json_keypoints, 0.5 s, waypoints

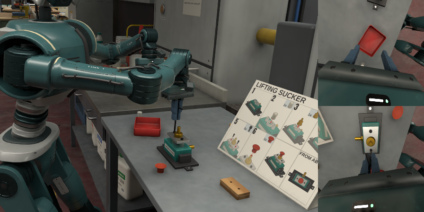R 456 62 145, -1 1 -100, -81 -59 0, 4. L 350 277 188, 8 -19 -98, -91 -42 0, 64. Base. Camera 417 -1061 547, -2 95 -31, 100 4 5
{"right": {"points": [457.2, 61.1, 265.4, 465.7, 69.3, 145.4, 446.0, 55.0, 145.5]}, "left": {"points": [340.4, 299.4, 305.2, 312.1, 259.2, 187.9, 388.4, 294.0, 187.6]}, "base": [0.0, 0.0, 0.000]}

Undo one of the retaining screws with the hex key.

{"right": {"points": [456.8, 61.9, 257.5, 464.7, 66.7, 137.4, 446.7, 57.9, 137.6]}, "left": {"points": [340.5, 299.4, 305.1, 312.1, 259.2, 187.8, 388.4, 294.1, 187.5]}}
